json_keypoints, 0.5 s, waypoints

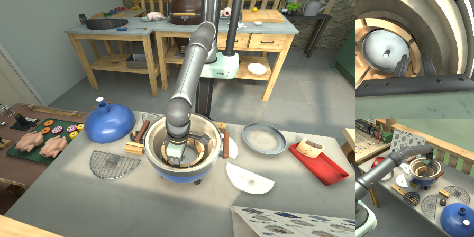R 796 5 118, 12 0 -99, 99 -2 12, 32. Base. Camera 1109 106 644, -70 -21 -68, -25 97 -4
{"arm": {"points": [781.5, 5.7, 237.5, 770.6, 5.6, 115.3, 821.7, 4.7, 121.6]}, "base": [0.0, 0.0, 0.000]}

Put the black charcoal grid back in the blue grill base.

{"arm": {"points": [761.0, 2.4, 306.9, 749.2, 2.3, 184.3, 804.2, 1.3, 191.5]}, "base": [-0.1, 0.6, 0.000]}
